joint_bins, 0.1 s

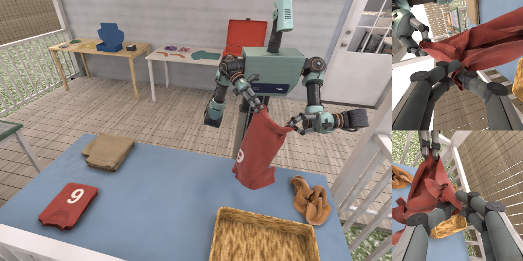R joints 39 14 138 46 -108 47, 514 -144 1321, 73 51 -46, 66 -33 68, 0, tips 0 -7 146, 12 5 147, -12 2 147. L joints 42 -1 91 82 -101 -63, 546 0 1267, -7 -97 -22, 26 19 -95, 0, tips 0 5 145, 12 -4 147, -12 -1 146. Torso joints 797. Base. Camera 1283 -362 1761, -80 -4 -59, -6 100 1

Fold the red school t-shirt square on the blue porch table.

128 128 128 128 128 128 0 128 128 128 128 128 128 128 128 128 128 129 133 128 130 146 0 128 128 128 128 128 128 128 128 128 128 128 128 128
